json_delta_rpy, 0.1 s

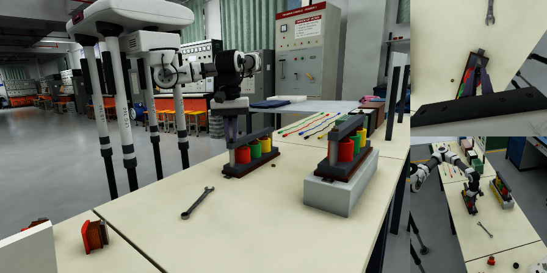R 634 -63 126, 0 0 -100, -82 -57 0, 11. Base. Camera 1083 -609 312, -70 67 -25, 71 70 -7

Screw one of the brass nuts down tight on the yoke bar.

{"arm": {"grip": 0.24}}
